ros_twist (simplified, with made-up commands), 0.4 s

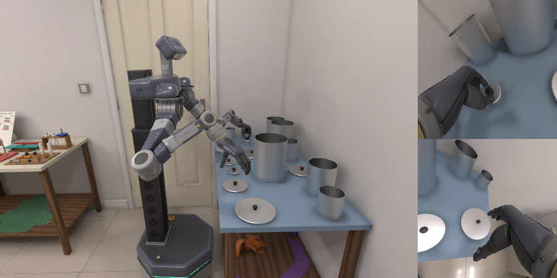R 373 -341 944, 0 0 -100, 94 -34 0, 96, tips 15 -12 123, 21 106 124, 4 106 125, -13 107 122, -28 104 102. L 511 440 813, 15 -4 -99, -88 -46 -12, 6, tips 15 -33 124, 15 -62 125, 7 -44 63, -10 -42 56, -22 -41 51. Base. Camera 324 -1205 1378, -6 94 -33, 100 6 -3

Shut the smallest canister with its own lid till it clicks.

right_twist: {linear: {x: 0.000, y: 0.000, z: 0.000}, angular: {x: 0.00, y: 0.00, z: 0.00}}
right_gripper: {position: 0.096}
right_thumb: {thumb_x: 0.000, thumb_y: 0.000, thumb_z: 0.000}
right_index: {index_x: 0.000, index_y: 0.000, index_z: 0.000}
right_middle: {middle_x: 0.000, middle_y: 0.000, middle_z: 0.000}
right_ring: {ring_x: 0.000, ring_y: 0.000, ring_z: 0.000}
right_little: {little_x: 0.000, little_y: 0.000, little_z: 0.000}
left_twist: {linear: {x: -0.002, y: 0.000, z: -0.007}, angular: {x: -0.10, y: 0.20, z: 0.00}}
left_gripper: {position: 0.000}
left_thumb: {thumb_x: 0.000, thumb_y: 0.000, thumb_z: 0.000}
left_index: {index_x: 0.000, index_y: 0.000, index_z: 0.000}
left_middle: {middle_x: 0.000, middle_y: 0.000, middle_z: 0.000}
left_ring: {ring_x: 0.000, ring_y: 0.000, ring_z: 0.000}
left_little: {little_x: 0.000, little_y: 0.000, little_z: 0.000}
cmd_vel: {linear: {x: 0.000, y: 0.000}, angular: {z: 0.000}}
